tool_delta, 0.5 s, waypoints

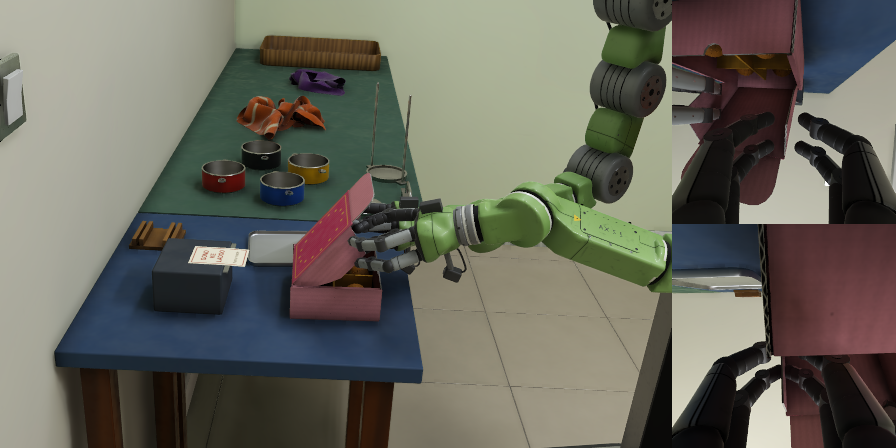R 33 553 1198, -100 3 -5, 5 0 -100, 0, tips 19 -8 145, 18 4 145, -18 6 145, -18 -6 145. L 68 519 1062, -92 34 20, -19 6 -98, 25, tips 19 23 146, 18 -18 147, -18 -19 147, -18 21 146. Base. Camera 652, 2 42 91, 100 -5 0

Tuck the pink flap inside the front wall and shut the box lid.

R500500500500500500500t500507497i500488494m500487493r500517491 L476477430479520465502t500499501i500498500m500498500r500501501 B500500500
